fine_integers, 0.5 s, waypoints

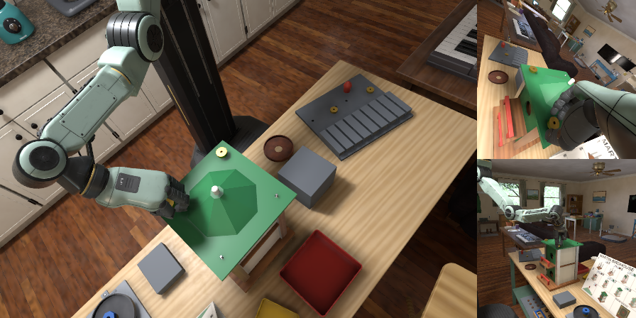R 407 -525 341, 2 1 -100, 82 57 2, 32, tips 21 31 149, 31 82 151, 9 81 150, -13 48 80. Base. Camera 770 -559 915, -43 31 -85, 78 60 -18
40740,-52520,34058,14469,27709,245,3190,2075,3078,14900,3087,8210,15084,854,8145,15050,-1332,4810,7960,0,0,0

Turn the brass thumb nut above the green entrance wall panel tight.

40560,-52453,33999,13407,28395,0,3118,1929,3039,14908,3122,8167,15052,850,8111,15016,-1330,4813,7980,-9,0,-6
